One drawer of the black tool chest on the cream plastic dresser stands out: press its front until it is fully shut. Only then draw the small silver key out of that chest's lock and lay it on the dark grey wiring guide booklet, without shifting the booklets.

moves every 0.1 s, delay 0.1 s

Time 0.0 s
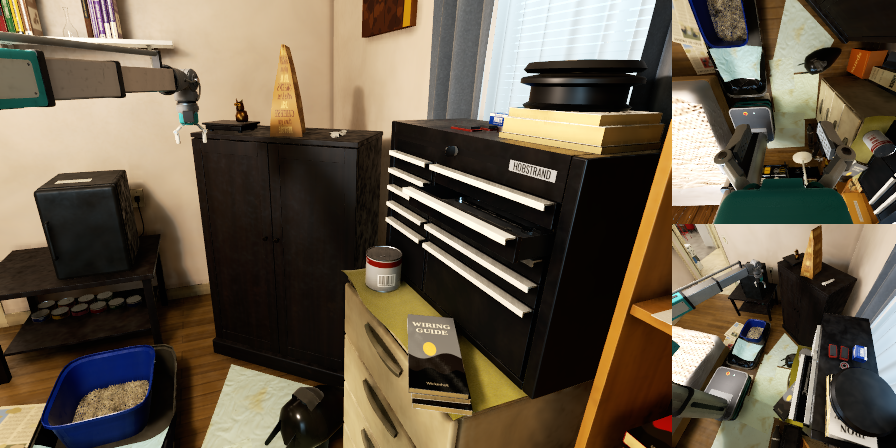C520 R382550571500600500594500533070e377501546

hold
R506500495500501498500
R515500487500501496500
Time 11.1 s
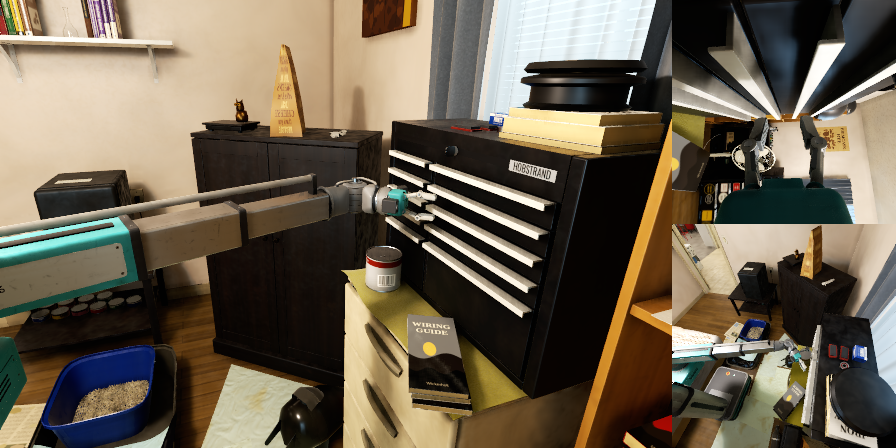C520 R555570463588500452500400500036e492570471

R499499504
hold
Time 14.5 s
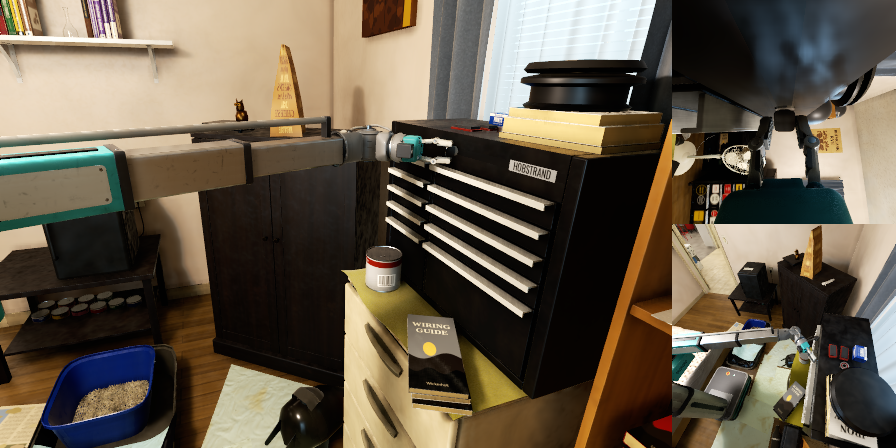C520 R563538467588500452500400500023e500538476

hold
hold
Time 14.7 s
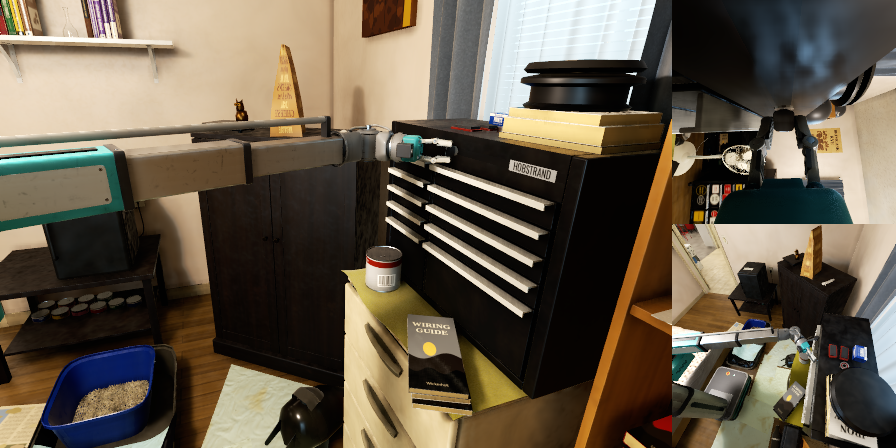C520 R563538467588500452500400500022e500538476

hold
R500501500500500500490
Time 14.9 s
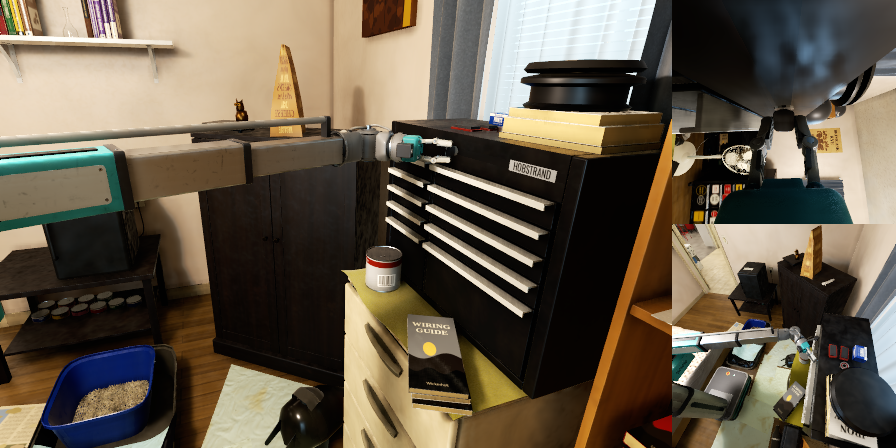C520 R563538467588500452500400500022e500538476

hold
hold
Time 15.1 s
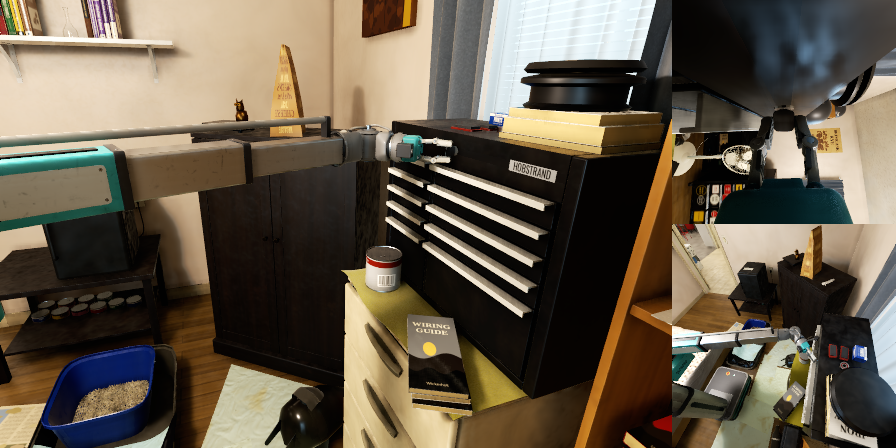C520 R563538467588500452500400500022e500538476

hold
hold
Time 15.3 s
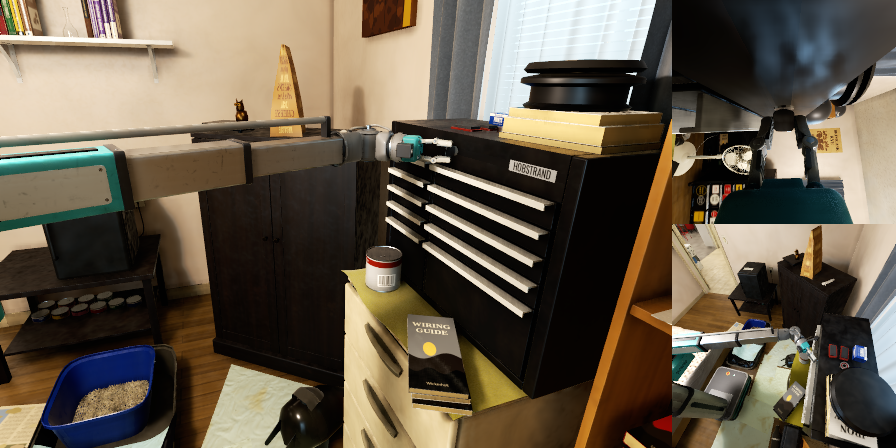C520 R563538467588500452500400500022e500538476

R496501499
R493501497
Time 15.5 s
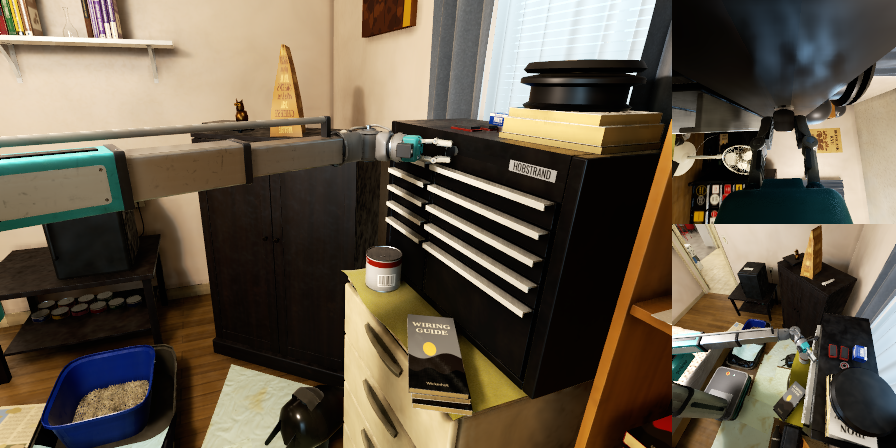C520 R563538467588500452500400500022e500538476

R489501496
R487500495
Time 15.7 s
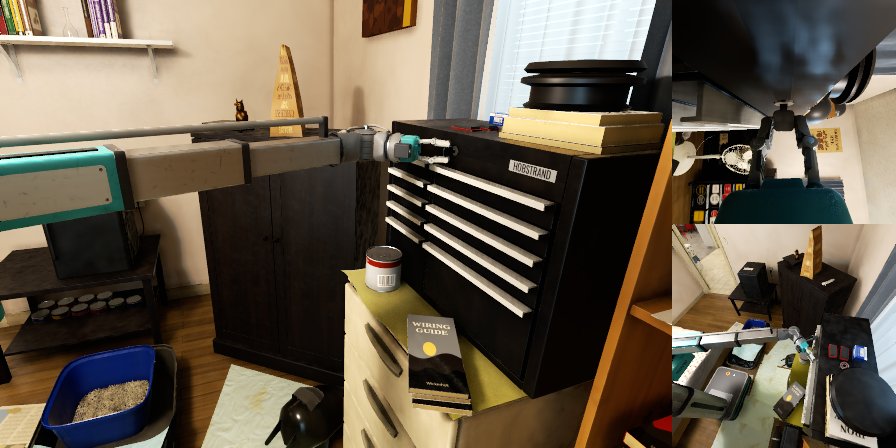C520 R560538466588500452500400500022e498538475

R485500495
R484501494501500501500
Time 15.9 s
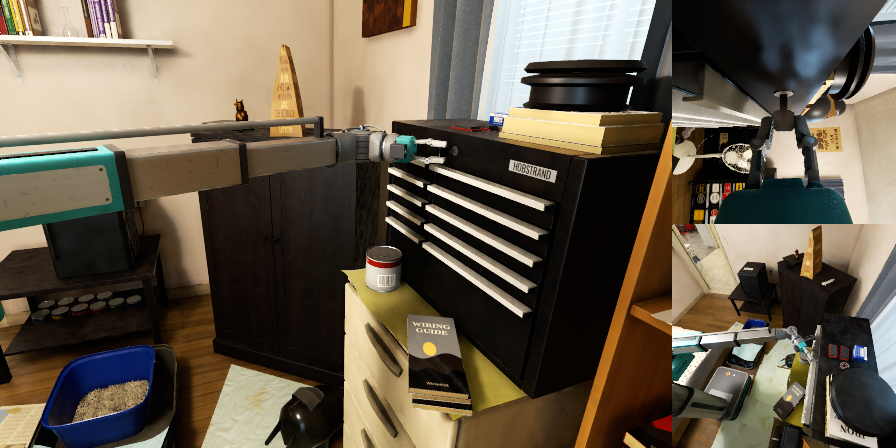C520 R557538465588500452500400500022e495538473

R486506495504501502500
R489512496509501504500
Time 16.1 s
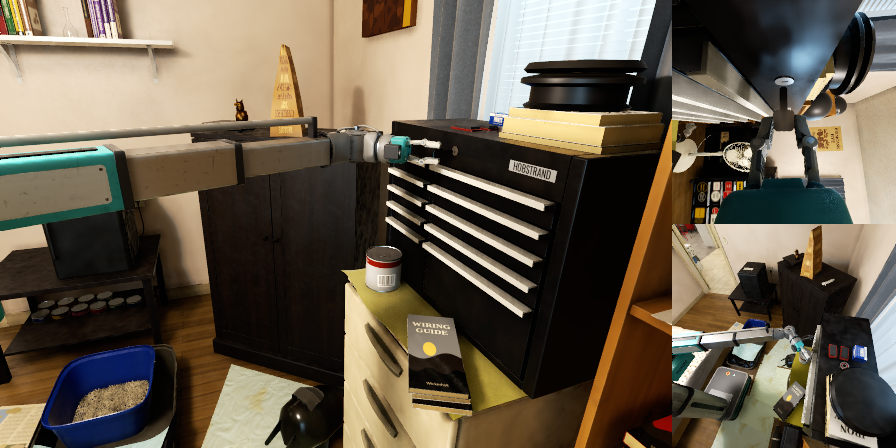C520 R554540464588502452501400497022e492538472

R490519495513501506500
R488524493516502508500
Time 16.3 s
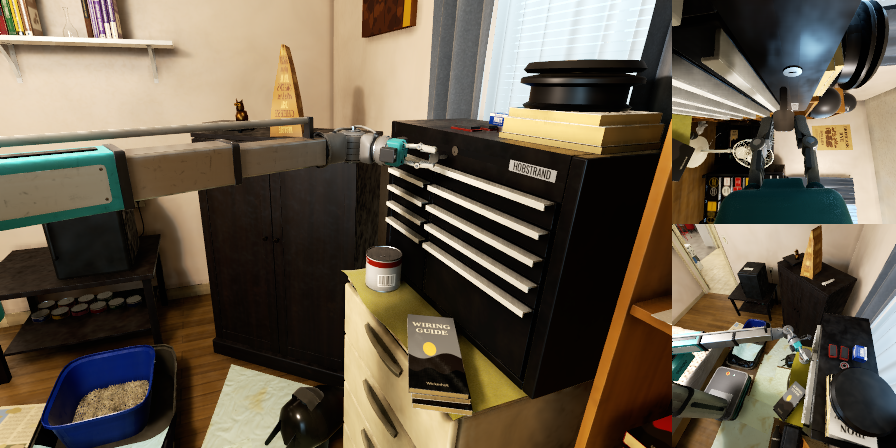C520 R552543463587510452505401488022e490538471

R488525491517502508500
R489525490518501508500
